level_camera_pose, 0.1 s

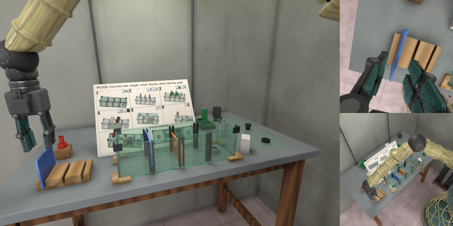R -379 202 473, 1 100 0, 96 -1 27, 38. Base. Camera 341, -1 27 96, 100 3 0
R405551368501600500596499527038 B500500500

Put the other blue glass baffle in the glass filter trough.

R405554370500600500596499527038
